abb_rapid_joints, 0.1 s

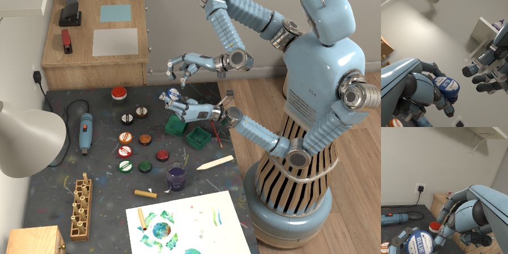R joints 122 70 -99 134 60 -115 158, 527 -246 256, 45 -2 -89, 37 -91 21, 30, tips 16 66 126, 26 113 127, 7 112 127, -9 63 71, -21 61 62. L joints 35 -5 -44 91 -76 -25 163, 550 -252 186, 19 -98 10, -93 -21 -31, 22, tips 17 -75 126, 28 -132 128, 6 -94 123, -10 -65 58, -22 -62 51. Torso joints 276. Camera 1113 693 1216, -38 -56 -74, -84 53 4
T_ROB_R: MoveAbsJ [121.6,69.7,-99.4,134.4,60.2,-115.0,157.7], vmax, fine, tool0;
T_ROB_R: g_MoveTo 29.7;
T_ROB_R: Set_thumb [16.2,66.3,126.4];
T_ROB_R: Set_index [25.9,112.5,127.4];
T_ROB_R: Set_middle [6.9,112.4,126.9];
T_ROB_R: Set_ring [-9.5,63.0,70.6];
T_ROB_R: Set_little [-20.9,61.0,61.7];
T_ROB_L: MoveAbsJ [34.7,-4.6,-44.0,91.0,-75.8,-24.8,163.1], vmax, fine, tool0;
T_ROB_L: g_MoveTo 21.5;
T_ROB_L: Set_thumb [17.1,-74.9,125.8];
T_ROB_L: Set_index [27.5,-131.8,128.3];
T_ROB_L: Set_middle [5.6,-93.9,122.9];
T_ROB_L: Set_ring [-9.9,-64.6,57.7];
T_ROB_L: Set_little [-21.8,-62.3,50.9];
Set_torso [275.5];

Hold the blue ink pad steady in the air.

T_ROB_R: MoveAbsJ [121.6,69.6,-99.4,134.2,60.1,-115.0,157.6], vmax, fine, tool0;
T_ROB_R: g_MoveTo 42.3;
T_ROB_R: Set_thumb [16.2,54.9,127.4];
T_ROB_R: Set_index [25.9,123.5,127.4];
T_ROB_R: Set_middle [6.9,123.4,127.4];
T_ROB_R: Set_ring [-9.5,63.0,70.8];
T_ROB_R: Set_little [-19.9,61.0,62.5];
T_ROB_L: MoveAbsJ [34.9,-4.4,-44.3,91.0,-75.7,-25.1,163.3], vmax, fine, tool0;
T_ROB_L: g_MoveTo 6.4;
T_ROB_L: Set_thumb [21.1,-94.6,119.2];
T_ROB_L: Set_index [23.1,-94.4,122.2];
T_ROB_L: Set_middle [5.7,-94.5,122.7];
T_ROB_L: Set_ring [-10.3,-65.0,57.6];
T_ROB_L: Set_little [-21.1,-62.2,50.7];
